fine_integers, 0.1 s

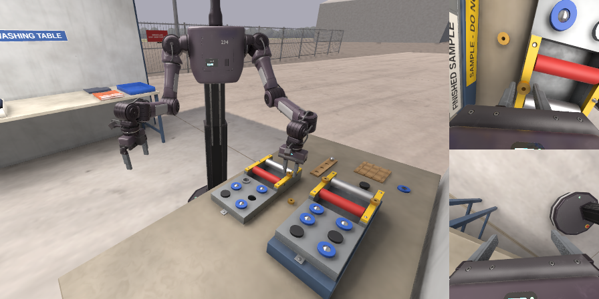R 490 -393 165, 0 0 -100, -93 38 0, 110. L 572 260 82, 1 0 -100, -73 -68 0, 36. Base. Camera 1286 -141 619, -87 13 -48, 15 99 0
48978,-39285,16542,-17539,26061,44,11000,57215,26042,8202,-28786,12575,-91,3562,0,0,0

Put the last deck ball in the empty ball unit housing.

48976,-39282,16571,-17536,26059,38,11000,57189,25984,8219,-30959,5215,-78,3562,16,4,1
